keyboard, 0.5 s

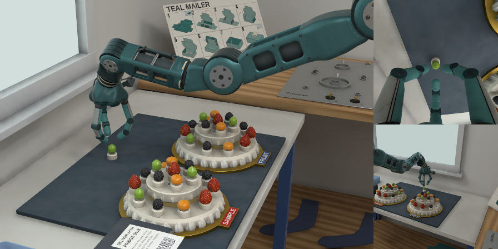R -193 602 1311, 1 100 -1, 47 -1 -88, 32, tips 0 -24 152, 21 12 152, -21 12 152. Base. Camera 684, 0 40 92, 100 -1 0

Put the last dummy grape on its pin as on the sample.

> f23 x7 thumb 0 2 0 index -2 -1 -1 middle 1 0 -1
